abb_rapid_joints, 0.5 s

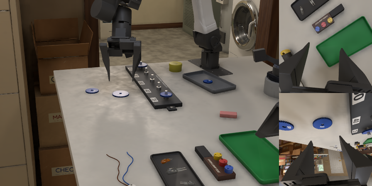R joints 8 15 108 33 57 -50, 444 -180 53, 27 58 -77, -91 41 0, 66. L joints -28 -15 130 49 67 100, 341 331 102, 39 -23 -89, -78 -60 -19, 75. Camera 867 911 467, -38 -85 -37, -92 40 1
T_ROB_R: MoveAbsJ [8.3,14.6,107.9,33.2,57.3,-50.2], vmax, fine, tool0;
T_ROB_R: g_MoveTo 65.6;
T_ROB_L: MoveAbsJ [-28.3,-14.6,130.4,49.2,67.3,99.7], vmax, fine, tool0;
T_ROB_L: g_MoveTo 75.0;

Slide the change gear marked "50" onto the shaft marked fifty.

T_ROB_R: MoveAbsJ [7.5,16.0,108.3,32.0,56.9,-51.3], vmax, fine, tool0;
T_ROB_R: g_MoveTo 65.5;
